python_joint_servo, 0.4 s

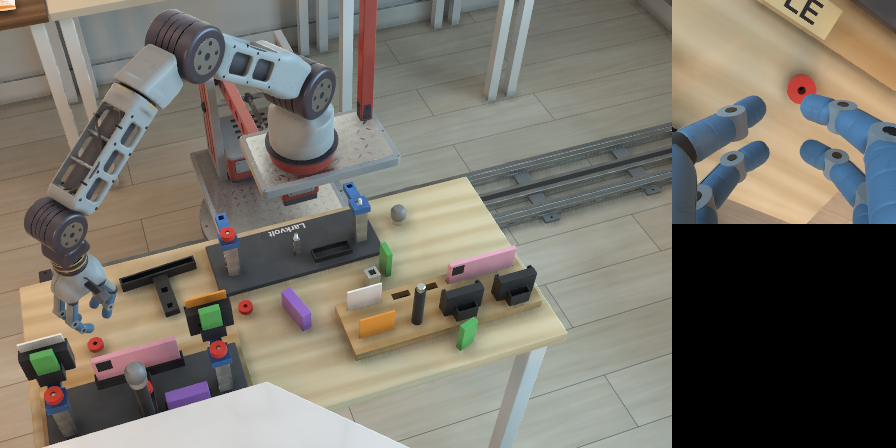R joints 55 43 77 0 60 4, 692 -545 84, 0 0 -100, 51 -86 0, 23, tips 19 -19 146, 18 19 147, -18 19 147, -18 -19 147. Torso joints 272. Base. Camera 1684 -419 1311, -63 23 -74, 35 94 0
arm.servo_j([0.968, 0.743, 1.350, -0.001, 1.053, 0.071])
arm.gripper.move(0.023)
arm.move_thumb(0.019, -0.019, 0.146)
arm.move_index(0.018, 0.019, 0.147)
arm.move_middle(-0.018, 0.019, 0.147)
arm.move_ring(-0.018, -0.019, 0.147)
torso.move(0.272)
base.move(0.000, 0.000, 0.000)

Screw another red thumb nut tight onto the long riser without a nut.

arm.servo_j([0.974, 0.790, 1.307, -0.004, 1.040, 0.025])
arm.move_thumb(0.018, -0.020, 0.147)
arm.move_middle(-0.018, 0.020, 0.147)
arm.move_ring(-0.018, -0.020, 0.147)
